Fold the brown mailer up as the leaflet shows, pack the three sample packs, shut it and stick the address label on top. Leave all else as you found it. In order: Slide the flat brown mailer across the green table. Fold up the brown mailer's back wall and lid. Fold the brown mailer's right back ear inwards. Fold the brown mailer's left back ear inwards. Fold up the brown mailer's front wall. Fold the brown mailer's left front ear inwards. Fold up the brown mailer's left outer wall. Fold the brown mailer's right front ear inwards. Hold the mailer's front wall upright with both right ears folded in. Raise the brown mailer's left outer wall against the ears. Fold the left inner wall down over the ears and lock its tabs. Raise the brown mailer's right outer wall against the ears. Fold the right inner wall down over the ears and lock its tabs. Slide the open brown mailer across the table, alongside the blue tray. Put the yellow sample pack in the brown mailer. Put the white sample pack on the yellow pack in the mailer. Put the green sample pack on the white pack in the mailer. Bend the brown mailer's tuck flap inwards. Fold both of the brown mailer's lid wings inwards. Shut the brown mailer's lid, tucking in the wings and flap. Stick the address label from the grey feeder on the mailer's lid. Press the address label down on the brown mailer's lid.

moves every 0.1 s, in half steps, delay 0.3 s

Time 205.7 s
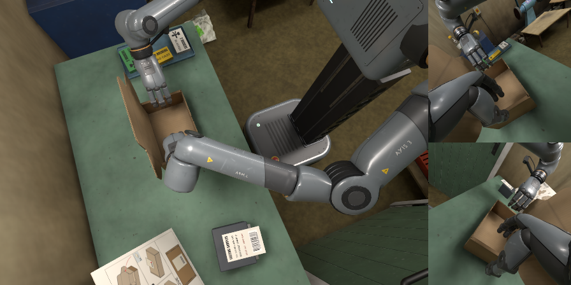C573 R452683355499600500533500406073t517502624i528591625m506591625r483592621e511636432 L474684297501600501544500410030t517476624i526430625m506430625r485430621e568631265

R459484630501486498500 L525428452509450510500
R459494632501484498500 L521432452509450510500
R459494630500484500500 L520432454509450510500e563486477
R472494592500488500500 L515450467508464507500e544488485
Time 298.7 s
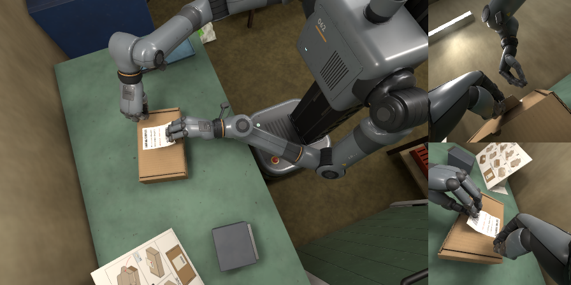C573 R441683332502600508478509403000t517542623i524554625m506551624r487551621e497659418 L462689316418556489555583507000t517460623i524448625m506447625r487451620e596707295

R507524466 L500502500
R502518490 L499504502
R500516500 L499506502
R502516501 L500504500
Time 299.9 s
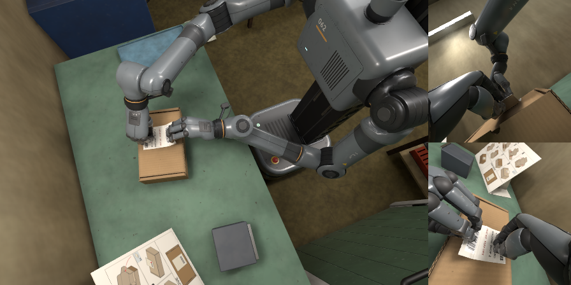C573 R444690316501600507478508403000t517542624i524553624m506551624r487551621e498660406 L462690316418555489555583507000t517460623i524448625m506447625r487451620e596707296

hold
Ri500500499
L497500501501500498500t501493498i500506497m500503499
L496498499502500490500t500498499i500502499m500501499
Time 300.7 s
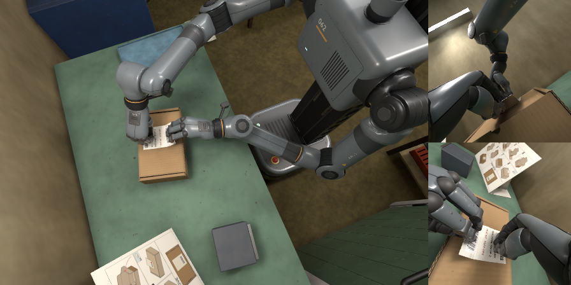C573 R444690316501600508478508403000t517542623i524554624m506551624r487551621e498660406 L462690316420559489559580508000t517460623i524448625m506447625r487451620e595707295

L496498500502500473500t500507500i501493500m500493500r499492500
Rt505525487 L494498500501500475500t500513500i501489500m500490500r499490500
Rt505525487 L496496500503500475500t501513500r499491500
L508494501503500482500t501511500r499492501
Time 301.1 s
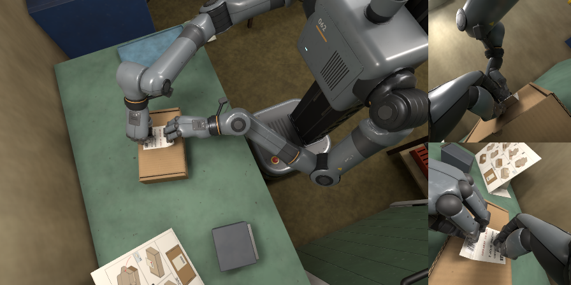C573 R444690316501600507478508403000t516546622i524553624m506550624r487551621e498660406 L462690315433574491573568510002t516463623i524445625m506444625r487448620e588704289

Ri499485493 L520490504502500490500
Rt503518490i499490495m500495497 L529490503e508498490
Rt502510495i500494498m500497499 L527486502500500494500t499504501
Rt501502498i500499500m500499500 L516468502502500484500t499503501
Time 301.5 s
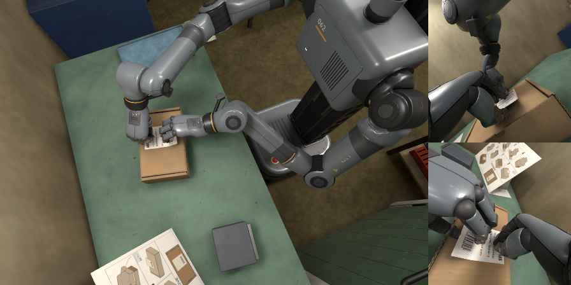C573 R444690316502600507478508403000t516546622i524552624m506550624r487551621e498660406 L462690316445583492583555511024t518475623i525435625m506435625r486437621e582700287

R498508506t500498500i500503501m500502501 L506450500503500475500t499501501
R497490514 L497456501502500477500t499500500
R496476526500496500500t500500499 L489478500501500486500t500495500
R496476554497484501500 L486490499502500490500t500494500
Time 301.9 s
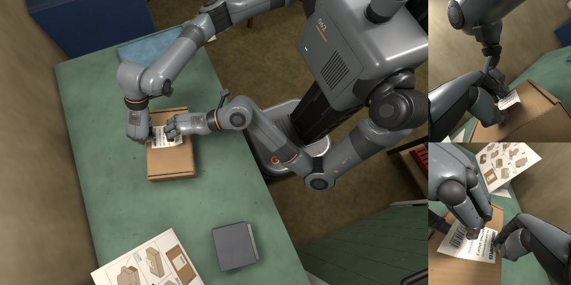C573 R444690316502600508478508403000t516542622i524551624m506550624r487551621e498660406 L466686316452588493587548512027t517478624i525435625m506435625r486435621e581699285

R499488584497474501500 L486490497502500490500
R500496599496470500500 L487490499501500492500
R499500594496470499500t500505499i500496499m500498500 L487490499501498492500
R501510558498480499500t501517494i499490496m500495498 L492494499
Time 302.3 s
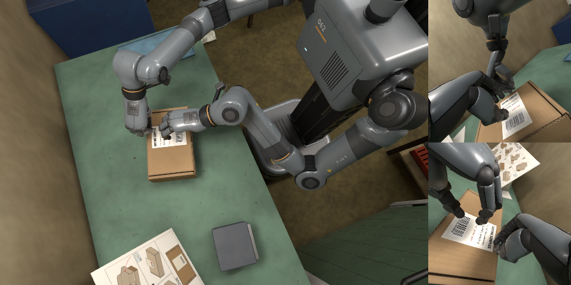C573 R444687324501600507486507401000t516542621i524555625m506552625r487551621e498660411 L465681316462593495592538513023t517474624i525435625m506435625r486435621e572695285

R501520520t502520492i499488495m500494497 L496498499501500498500
R502524501t501510496i499494498m500496498
R500524500t500501499i500499499m500499499
Rt500497501i500501501m500499500
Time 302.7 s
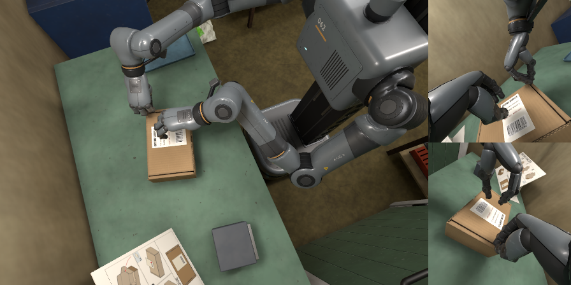C573 R444688340499600504502504400000t515545621i524553624m506552625r487551621e499662424 L463680316467594495593533513021t517472624i525435625m506435625r486435621e568692286

R499512502m500501500
Ri500501501
hold
Ri500502500m500499500
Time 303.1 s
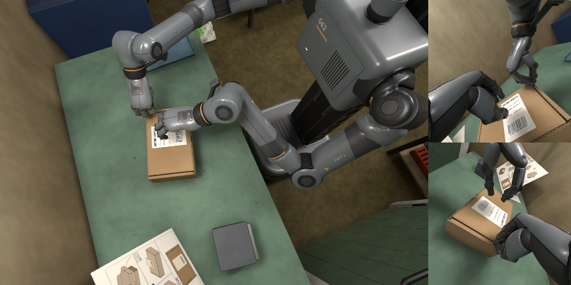C573 R444690339499600504502504400000t515543622i524553624m506552625r487551621e499663424 L463679316467594495593533513021t517472624i525435625m506435625r486435621e568692286

hold
Lt504498500i500496501
Lt528485497i502478501m500488503r500494501
Lt547467485i505451493m500455503r498473503
Lt546451469i506440481m500434493r495444494
Lt520444458i506448473m500432476r494434479
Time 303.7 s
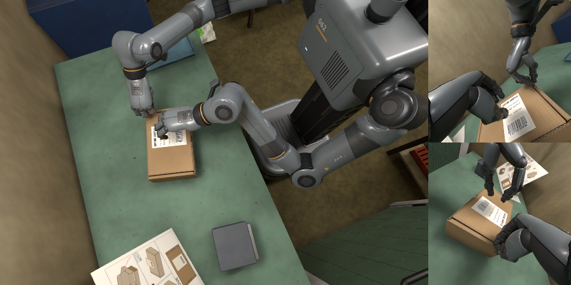C573 R444690339499600504502504400000t515542622i524552624m506551625r487551621e499663424 L463679316467594495593533513021t517472624i525434625m506435625r486435621e568692286

Lt495455464i503472480m500459477r495455478
Ri500501501 Lt488475480i502488488r498479485
Lt492490492i501495494m500492492r499493493
Lt494496498m500495495r499495494
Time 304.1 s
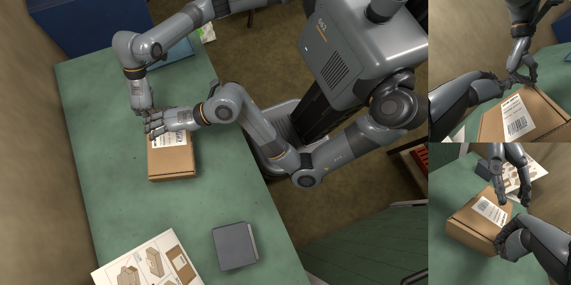C573 R444690339499600504502504400000t515542622i524552624m506551625r487551621e499663424 L463679316467594495593533513038t573424595i532371610m506369620r481380617e568692286

Rt499501499 L504524500499504497500t496497499
R499514504i500501500 L514562497498512493500
L521590495500518489500
R499516502t500501500 L522600494502518490500t500500499
